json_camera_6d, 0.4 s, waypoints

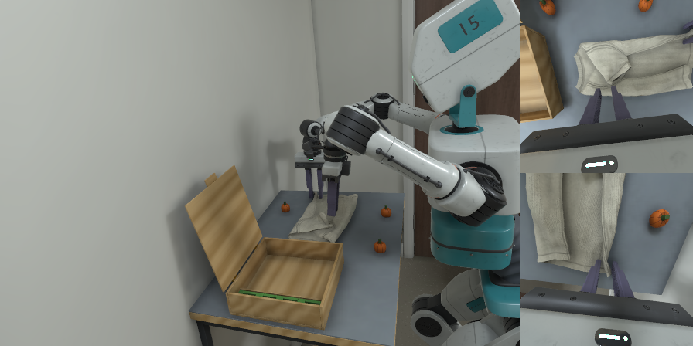R 213 83 1421, 13 93 35, -92 -1 38, 26. L 223 111 1147, 4 92 39, 36 -37 86, 25. Base. Camera 609, -14 -93 -34
{"right": {"position": [0.213, 0.083, 1.421], "rotation": [-0.359, 0.371, -0.856, -0.924, -0.015, 0.381], "gripper": 0.026}, "left": {"position": [0.223, 0.111, 1.147], "rotation": [-0.933, -0.104, 0.344, 0.357, -0.373, 0.856], "gripper": 0.025}, "base": [0.000, 0.000, 0.000]}

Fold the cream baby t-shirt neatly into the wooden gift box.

{"right": {"position": [0.217, 0.083, 1.419], "rotation": [-0.359, 0.371, -0.857, -0.925, -0.015, 0.381], "gripper": 0.014}, "left": {"position": [0.223, 0.111, 1.147], "rotation": [-0.933, -0.104, 0.344, 0.357, -0.373, 0.856], "gripper": 0.025}, "base": [0.000, 0.000, 0.000]}
